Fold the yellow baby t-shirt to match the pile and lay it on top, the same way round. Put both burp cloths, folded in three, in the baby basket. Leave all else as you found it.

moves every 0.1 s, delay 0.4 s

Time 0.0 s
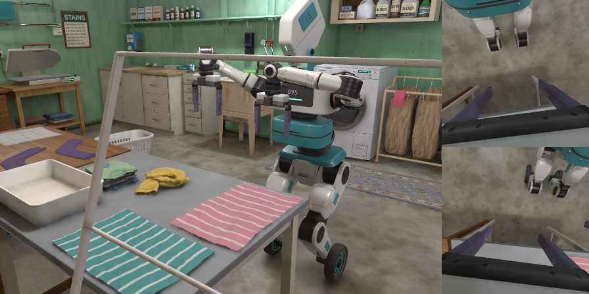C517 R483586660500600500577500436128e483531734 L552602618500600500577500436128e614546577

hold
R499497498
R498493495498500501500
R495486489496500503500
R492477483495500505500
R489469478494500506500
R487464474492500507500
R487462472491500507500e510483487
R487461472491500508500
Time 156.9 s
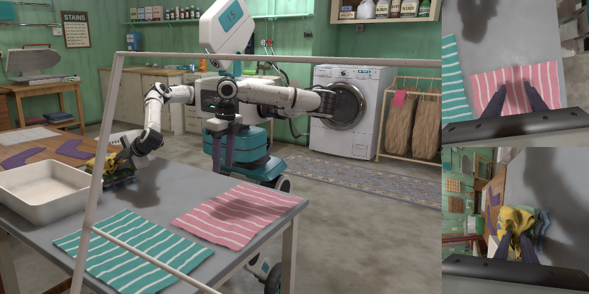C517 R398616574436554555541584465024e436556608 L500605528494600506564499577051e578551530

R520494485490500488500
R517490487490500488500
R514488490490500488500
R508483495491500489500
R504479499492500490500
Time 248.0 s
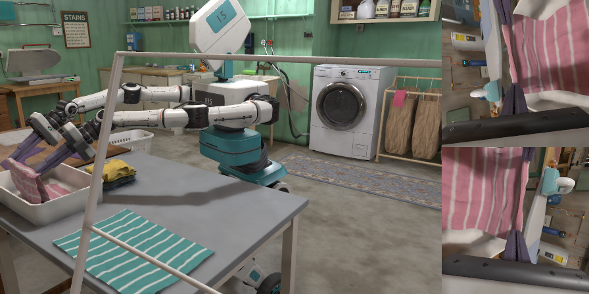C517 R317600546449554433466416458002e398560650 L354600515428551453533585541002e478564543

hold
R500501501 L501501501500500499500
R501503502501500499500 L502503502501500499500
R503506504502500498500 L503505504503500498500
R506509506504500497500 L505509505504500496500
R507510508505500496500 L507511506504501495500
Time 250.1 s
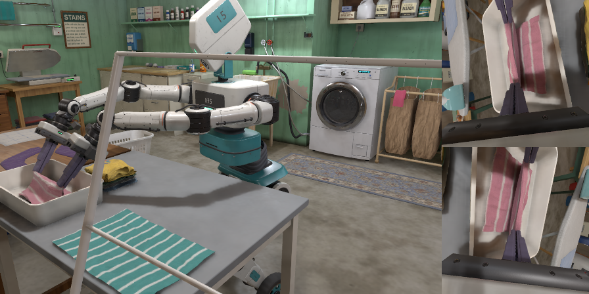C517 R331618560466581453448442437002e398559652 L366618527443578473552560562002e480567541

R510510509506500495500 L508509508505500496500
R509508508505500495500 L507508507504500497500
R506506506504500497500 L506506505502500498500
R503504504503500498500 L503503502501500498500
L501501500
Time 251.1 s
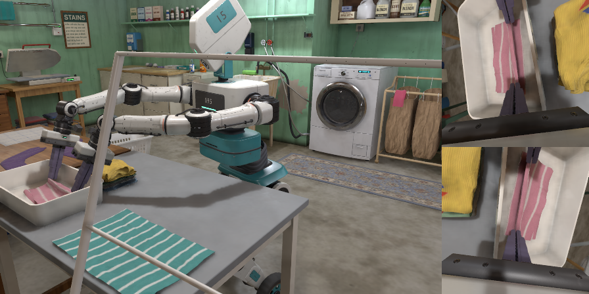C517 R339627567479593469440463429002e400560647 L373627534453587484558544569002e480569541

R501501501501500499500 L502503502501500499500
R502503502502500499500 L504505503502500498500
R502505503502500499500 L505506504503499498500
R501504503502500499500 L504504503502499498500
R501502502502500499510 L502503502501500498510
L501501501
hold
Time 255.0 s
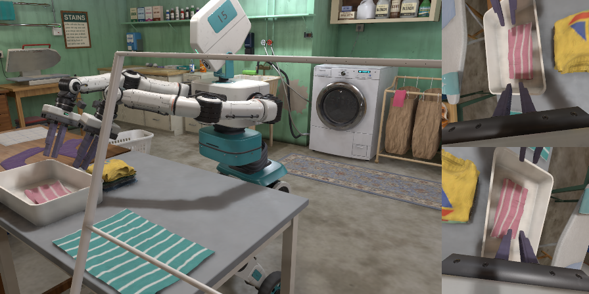C517 R349602550478589461450455426020e399546640 L388602522453586479550545574020e496557535

L499500501 B500500521
R498499502 L498500502
L498500502
R499500501
hold
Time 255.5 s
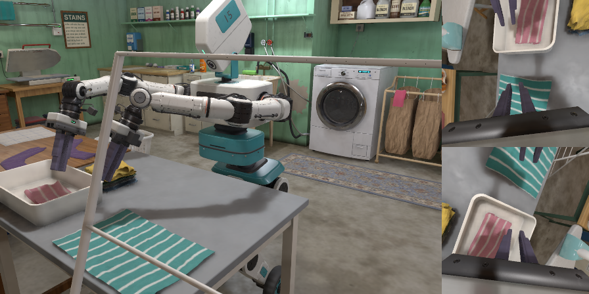C517 R369602520485589458465455418020e401546620 L413602500458586470535545582020e515557533

hold
hold
R502500500500502499500 L502500498500502499500
R505500499499504499503 L505500496499504498503
R510500498498508498500 L511500493499508497500
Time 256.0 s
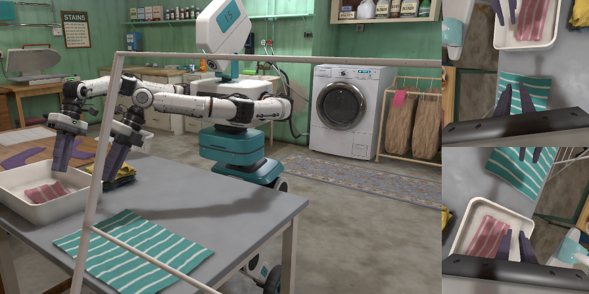C517 R369602520485589457465455418020e401546621 L413602500458586470535545582020e514557533

R513500497497511497506 L515501491498512495506
R516499496496514496500 L519502488497514494500
R518500496496516495509 L521502487497516493503
R519501496496517495500 L522501486497517493500
R520501495496517495504 L522502486497517492504
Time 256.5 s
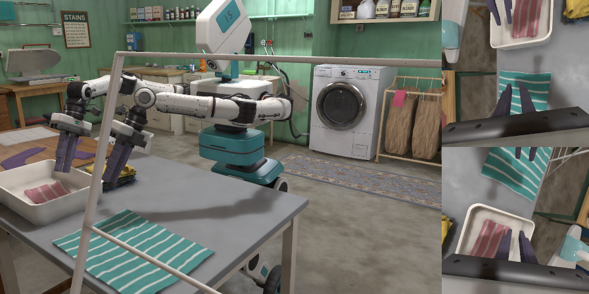C517 R374602519483588456452454426025e401544622 L418602497460588474549545575026e517557531

R519501495496517495500 L522503486497517492500
R518501496496516495503 L522502486497517493503
R519503496497516495500 L523502486497516493500
R519502495496517495503 L523503486497516492503
R519502495496517495500 L522503486497517492500
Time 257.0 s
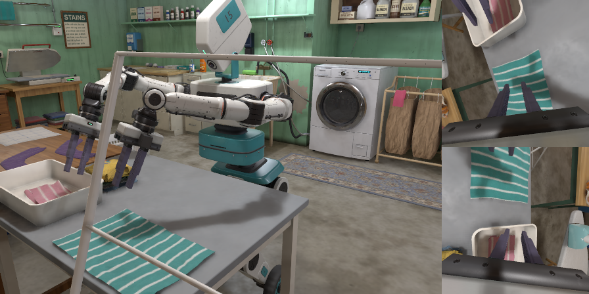C517 R383602517477587456429454447033e403540622 L429603490464591481574540554033e522557528

R518502496496517495503 L522503486497517492503
R518503495496517495500 L523504486497517492500
R518503495496517495500 L523504487497517493500
R519504495496517494500e516494489 L523504486496517494500
R521505494496516493500e515497489 L523505485496517495500
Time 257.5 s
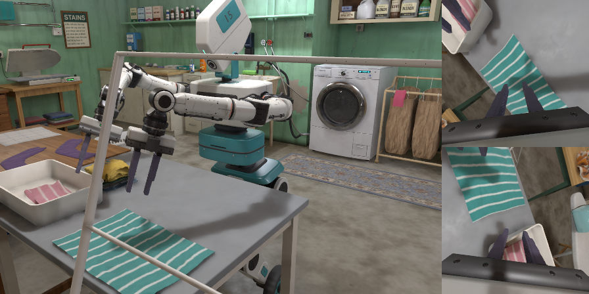C517 R394603514472586458412459476042e408536617 L442605482473595486592530525042e525556527

R521507494496516492500 L524508485496516495500
R521509494496517492500 L525510485496516495500
R522510494496516492500 L525512485495517495500
R522512494496516492500 L525514486495517495500
R520514494496516492500 L524516486496516495500
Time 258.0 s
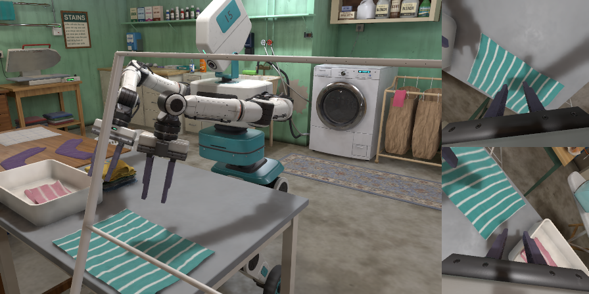C517 R405606512469587461405470509042e416535611 L455608474479597488598520492042e530557525

R519516494496516492500 L522516486496516495500
R517517494496517492500 L520518488496516495500
R514518494496516493500 L518519490496516495500
R511522495497513494500 L515521491497514497500
R509525496497510495500 L512524493497511498500
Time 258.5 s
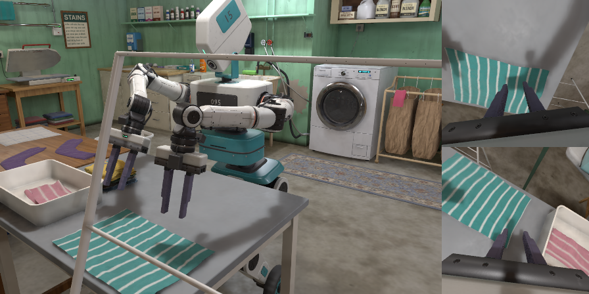C517 R417613508471589464409487540042e423538605 L469615467484598485591509460042e539561522

R506528497498508497500 L509525494498507499500
R505528498499506498500e501519494 L506524496499505499500
R503522498499503499500e499516496 L504518497499503500500
R501513499499502500500 L502511499499502500500
R501505500 L501504500
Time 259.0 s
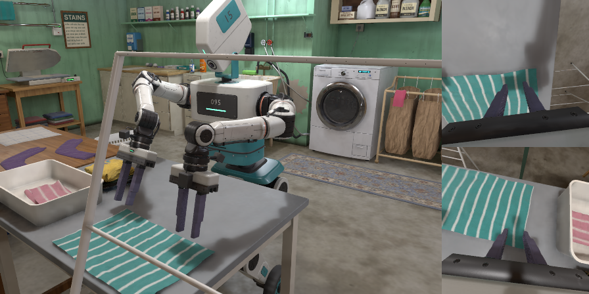C517 R423626506472590466421498561042e427546600 L477628462486598483579501439042e545566520

R500502500
hold
hold
hold
hold
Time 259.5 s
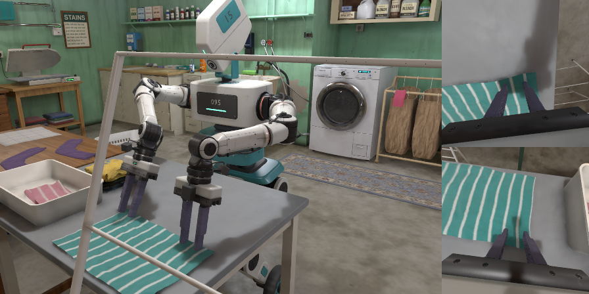C517 R423633506471590466423500564042e427550598 L478634461486597483577500436042e546569520

L499500500
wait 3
R500501500 L500501500
R500504500 L500504500
R500506500 L500506500
R500506500 L500505500
R500504500
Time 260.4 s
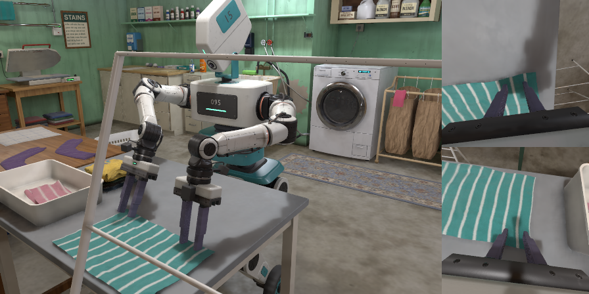C517 R423633505471590466423500564042e427550598 L478634461486597483577500436042e546569520

R500503500
hold
L500501500
R502503503 L501502502
R505502507 L505503507
R509502511 L509503511
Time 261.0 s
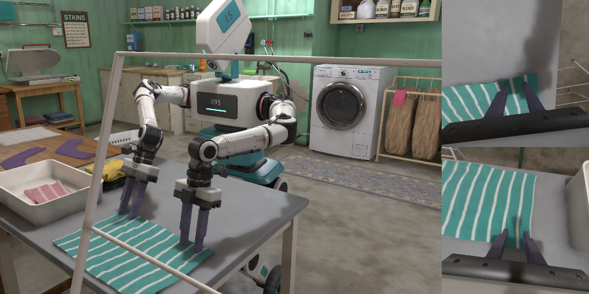C517 R423635505471590466423500564042e427552598 L478635461486597483577500436042e546570520

R511502514 L510503513
R511503516 L511503515
R512502517 L513503517
R514502518501500499500 L514503518
R515503520 L515503519
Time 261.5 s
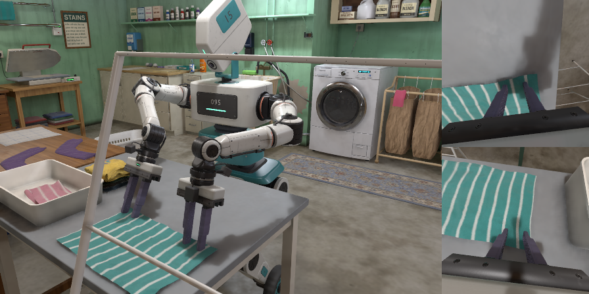C517 R427635510471589466423500564042e426548600 L480636466485597482577500436042e553570519

R515503521 L516503521
R515503521 L516503521
R516503522 L516504522
R517503523 L517504523
R517503524 L517503523
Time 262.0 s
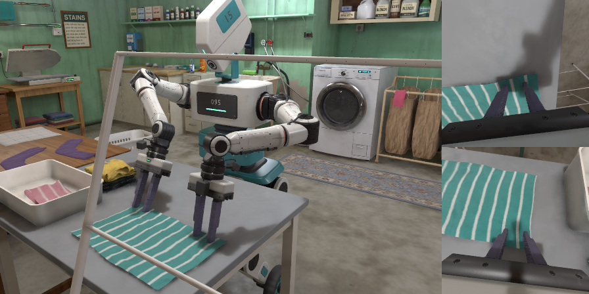C517 R433635520471589466423500564042e424540603 L488636476485597482577500436042e566570519

R517503524 L517503523
R517503524 L517503523
R517503523 L518503523
R517502523 L517503523
R517503523 L517504522
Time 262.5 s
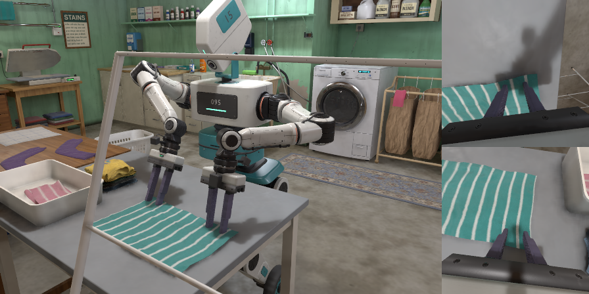C517 R442635532471589466423500564042e425534606 L496636488485597482577500436042e578570522

R516503522 L516503522
R516502521 L516503521
R515503520 L515503520
R514503519 L514503519
R513503519 L513503517
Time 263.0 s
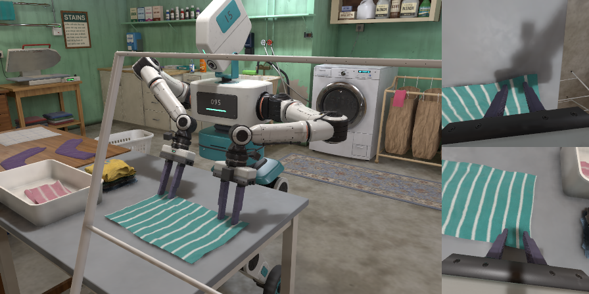C517 R451635544471589466423500564042e427529608 L505636500485597482577500436042e589570526

R512503517 L512503516
R511503515 L511503515
R510502513 L510503513
R508502510 L507503509
L504503505
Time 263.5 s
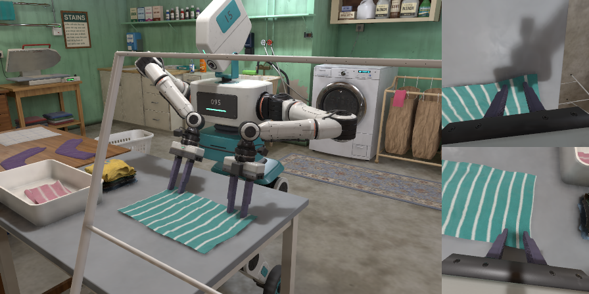C517 R457635554471589466423500564042e430526609 L512636510485597482577500436042e596570530

hold
hold
hold
R501498501 L500499500
R501494501501500499500 L499494499502501499500
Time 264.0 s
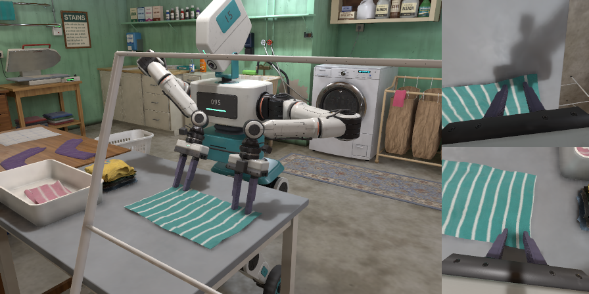C517 R460635557472590466423500564042e431525609 L514636513485597482577500436042e599570531

R502489499502500499500 L495488496502501498500
R503487497502500498500 L491486495503500498500
R504492496502500498500 L485489491503500497500
R506496495502500498500 L479492487503500497500
R507499494503500498500 L474494485504500497500
R508499494503500498500 L470496484504500497500
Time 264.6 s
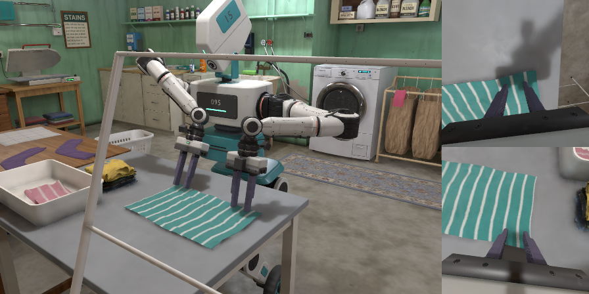C517 R461631557473591468423500564042e429523611 L512631512487598486576500436042e596569529

R509500494502500497500 L467497483504500497500
R509500493502500497500 L466497483503500496500
R508500493502500498500e501504496 L466498485503500497500e455494493
R508500494503499498500e505504495 L467499488503500497500
R508500494503500498500 L469499491503500497500
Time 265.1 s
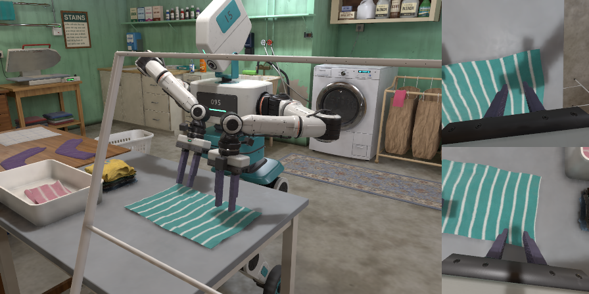C517 R465630554477593473423500564042e429526609 L498628504494600494576501436042e576568521

R508501494502500498500 L469500494502500498500
R508502494501500498500 L468501498502500498500
R507502494502500498500 L467502501502500498500
R507502494502500498500 L466503503502500498500
R507503494502500498500 L465504505502500498500
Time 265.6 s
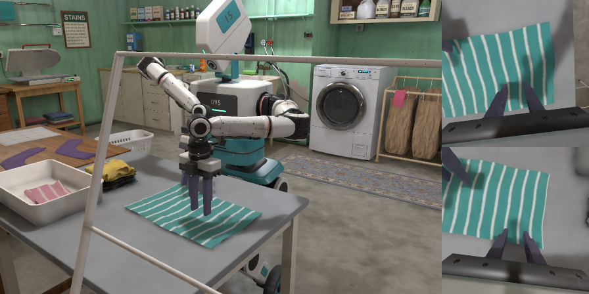C517 R470630551481596478423500564042e431528606 L479627498500600501576500435042e551566519

R506504495502500498500 L466505509
R505504495502500498500 L468506512501499499500
R506503496 L469506515502500498500
R505504497501500499500 L471507517
R504505498501500498500 L477509516500500500500
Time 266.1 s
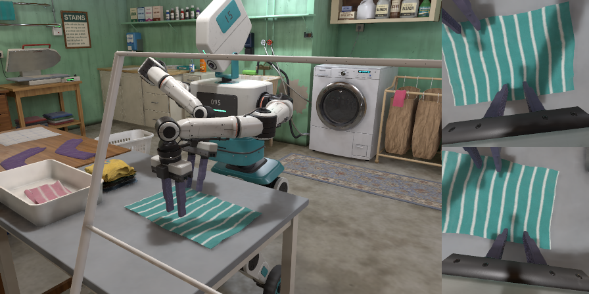C517 R474632547484597482423500564042e433532603 L460629500504600506576500435042e527566525

R503505498501500499500 L483510513500499500500
R501505499 L490510507
R500506500 L496508501500500500500
L500504499
hold
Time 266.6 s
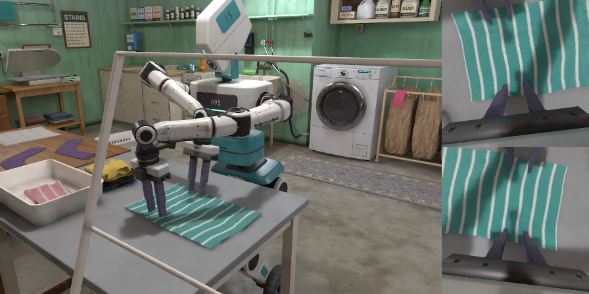C517 R476634546487598484423500564042e434536601 L446634508507599508577500436042e510568535

hold
hold
R500501500 L500501500
R500502500 L500503500
R500503500 L500504500
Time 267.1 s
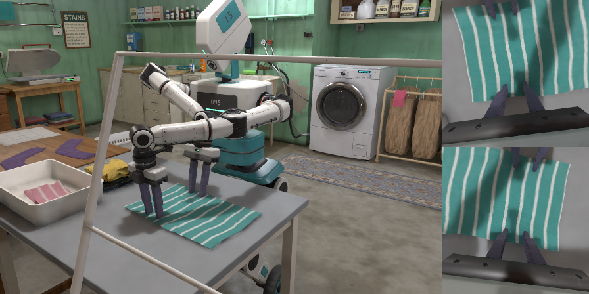C517 R476635546487598484423500564042e434536601 L445636509507599508577500436042e509569536

R500504500 L500506500
R500505500
hold
R500504500
hold
R500504500501500499492 L500506500500500500492
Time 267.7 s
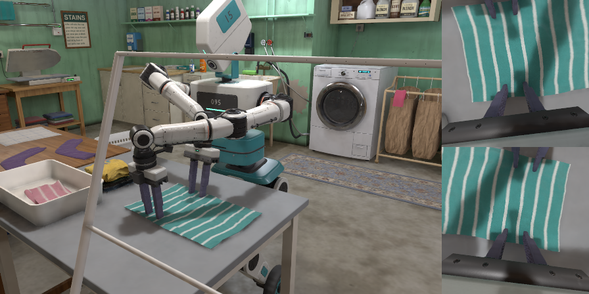C517 R476636546486598484423500564042e434537600 L445636509506599508577500436042e509569536

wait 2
R500504500500500500500
L501505500501500499500
hold
R500504500500500500493 L501506500501500499493
hold
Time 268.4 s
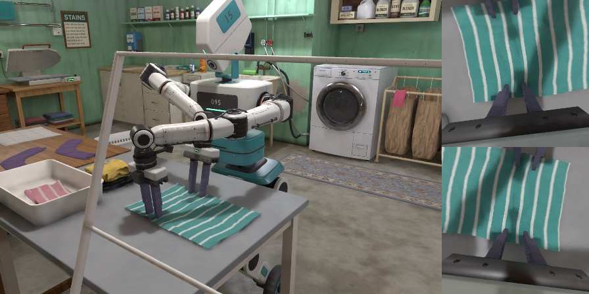C517 R476636546487598484423500564035e434537600 L445636509506600507577500436034e509569536

L501505500
L501505500500500500500
R500504500501500500493 L501506500500500500493
hold
L500505500
